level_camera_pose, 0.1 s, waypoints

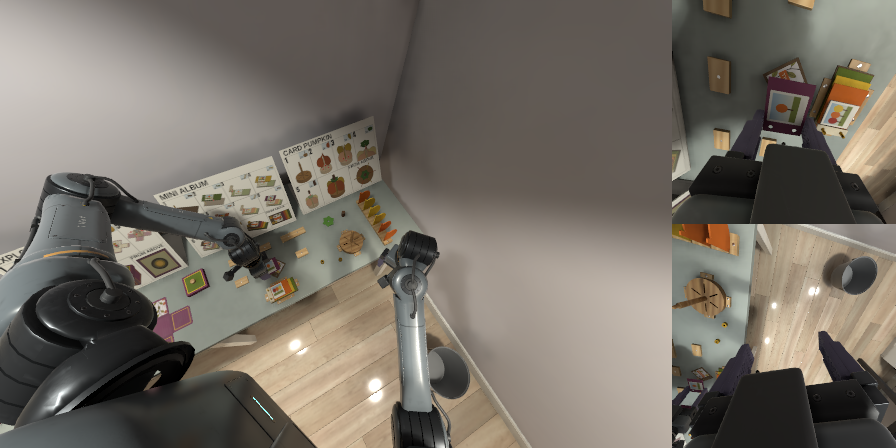R 183 698 180, 0 100 0, 79 0 -62, 94. L -279 865 233, 0 100 0, 50 0 -86, 55. Base. Camera 924, 0 90 44, 100 0 0
R546674295500600500579500438094 L430716308500600500550500414055 B500500500

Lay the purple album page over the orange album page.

L435716298500600500554500416044 B500499500
